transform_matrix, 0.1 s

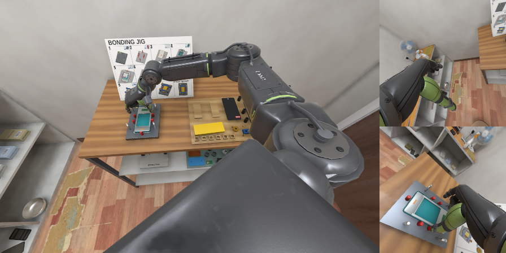R 552 -104 87, 6 -4 -100, 54 84 0, 58, tips 15 -3 124, 15 96 126, 6 44 71, -10 41 63, -21 40 57. L 401 370 478, 0 0 -100, -100 0 0, 96, tips 15 12 123, 21 -106 124, 4 -106 125, -13 -107 122, -28 -104 102. Base. Head -37 56. Camera 79 -41 581, 45 -33 -83, -60 -80 0
right matrix: -0.842 0.535 0.062 0.552 0.534 0.845 -0.040 -0.104 -0.073 0.000 -0.997 0.087; gripper: 0.058; thumb: 0.015 -0.003 0.124; index: 0.015 0.096 0.126; middle: 0.006 0.044 0.071; ring: -0.010 0.041 0.063; little: -0.021 0.040 0.057
left matrix: 0.000 -1.000 -0.003 0.401 -1.000 0.000 -0.001 0.370 0.001 0.003 -1.000 0.478; gripper: 0.096; thumb: 0.015 0.012 0.123; index: 0.021 -0.106 0.124; middle: 0.004 -0.106 0.125; ring: -0.013 -0.107 0.122; little: -0.028 -0.104 0.102
base: 0.000 0.000 0.000
head: -0.638 0.981

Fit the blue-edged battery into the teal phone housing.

right matrix: -0.843 0.535 0.059 0.552 0.534 0.845 -0.039 -0.103 -0.071 -0.002 -0.997 0.093; gripper: 0.057; middle: 0.006 0.044 0.074; ring: -0.010 0.041 0.065; little: -0.021 0.039 0.059
left matrix: 0.000 -1.000 -0.002 0.402 -1.000 0.000 -0.001 0.370 0.001 0.002 -1.000 0.478
